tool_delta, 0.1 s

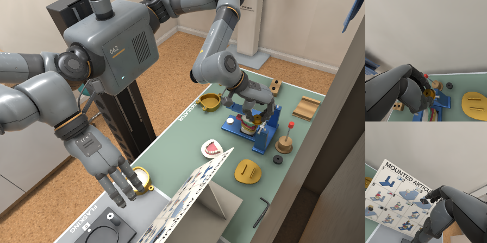R -203 457 264, 0 100 1, 69 1 -73, 96, tips 17 -13 122, 29 106 123, 6 107 125, -18 107 121. L 155 575 499, 3 100 0, -100 3 -2, 17, tips 17 -29 123, 25 -62 124, 6 -63 124, -13 -42 57. Base. Camera 766, -10 75 66, 99 14 0

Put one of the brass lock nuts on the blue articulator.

R500500500500500500500t500500500 L502475508501500487485t501488497i500505498m500506498r500500500 B500500500
